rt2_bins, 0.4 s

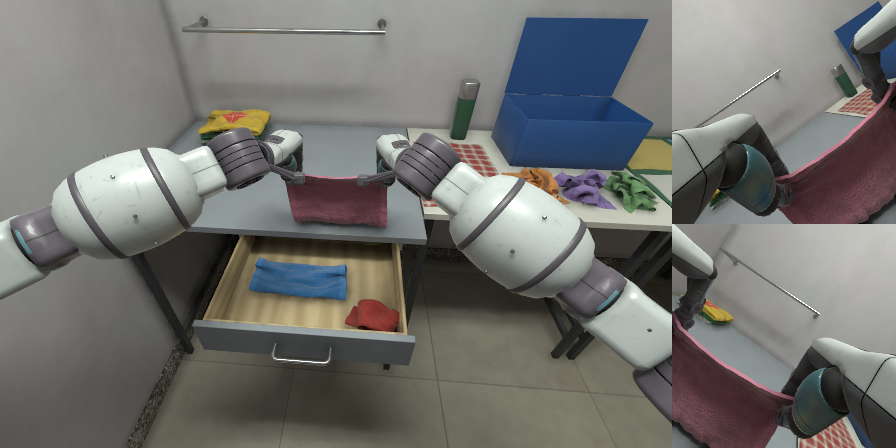R 899 -53 947, 44 6 -90, 89 12 44, 0, tips 20 48 153, 26 64 155, 6 62 154. L 902 157 947, 45 -6 -89, -88 14 -45, 0, tips 18 -43 154, 26 -61 154, 7 -60 154. Base. Head 5 40. Camera 232 7 1362, 76 6 -64, 8 -100 0

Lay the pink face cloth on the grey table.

0 107 128 106 127 132 128 254 128 128 128 128 128 128 128 128 128 107 128 106 128 132 128 255 128 128 128 128 128 128 128 128 128 128 128 128 128 128
